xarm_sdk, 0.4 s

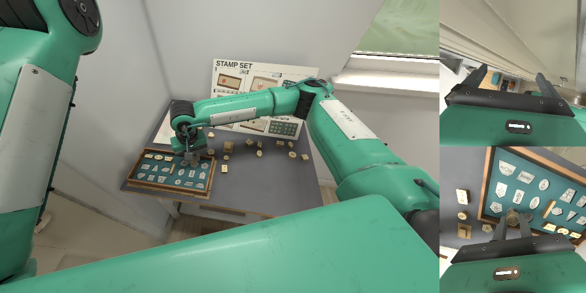R 473 13 57, 0 0 -100, -14 99 0, 27. L 238 296 767, -39 76 -52, 68 -15 -72, 110. Base. Head -12 52. Camera 129 -16 560, 60 -13 -79, -21 -98 0
right.set_servo_cartesian([473.3, 12.7, 57.5, 179.7, -0.1, -171.8])
right.set_gripper_position(206)
left.set_servo_cartesian([237.7, 295.6, 767.0, -126.1, -27.1, 45.3])
left.set_gripper_position(850)
base.move(0.0, 0.0, 0.0)
head.move(-12.3, 52.0)

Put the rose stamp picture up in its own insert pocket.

right.set_servo_cartesian([471.9, 11.4, 52.0, 179.7, -0.1, -171.6])
right.set_gripper_position(161)
left.set_servo_cartesian([237.6, 295.5, 767.1, -126.2, -27.1, 45.3])
